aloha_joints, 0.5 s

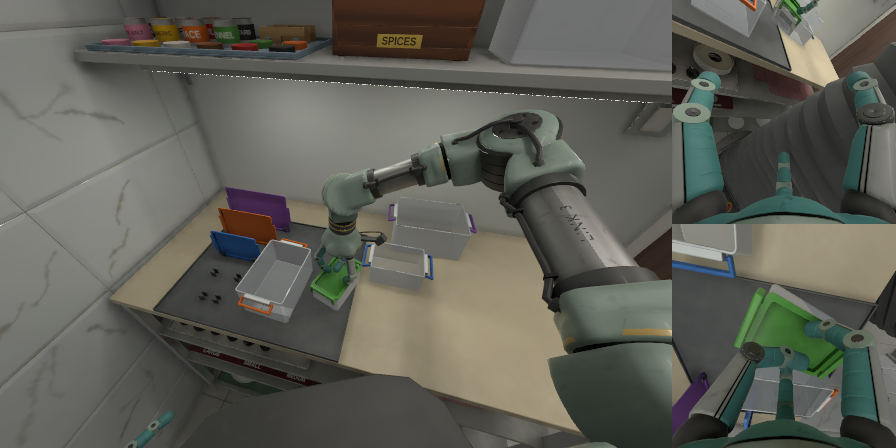R joints 102 21 -120 98 120 -75 -43, 498 -93 125, 1 0 -100, -72 69 0, 42, tips 0 21 119, 27 19 145, -27 19 145. L joints -58 25 31 138 -90 67 -118, 182 219 112, 52 -79 -32, -9 -43 90, 142, tips 0 82 147, 71 -41 147, -71 -41 147. Torso joints 456. Base. Camera 106 -13 639, 73 -12 -67, -17 -99 0
[-1.010, 0.444, 0.539, 2.405, -1.565, 1.170, -2.057, 1.00, 0.000, 0.082, 0.147, 0.071, -0.041, 0.147, -0.071, -0.041, 0.147, 1.786, 0.364, -2.093, 1.703, 2.088, -1.307, -0.758, 0.29, 0.000, 0.021, 0.119, 0.027, 0.019, 0.145, -0.027, 0.019, 0.145, 0.456, 0.000, 0.000, 0.000]

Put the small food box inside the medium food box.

[-1.010, 0.444, 0.539, 2.405, -1.565, 1.170, -2.057, 1.00, 0.000, 0.082, 0.147, 0.071, -0.041, 0.147, -0.071, -0.041, 0.147, 1.929, 0.520, -2.164, 1.711, 2.219, -1.344, -0.516, 0.51, 0.000, 0.021, 0.119, 0.052, 0.021, 0.147, -0.052, 0.022, 0.147, 0.456, 0.000, 0.000, 0.000]
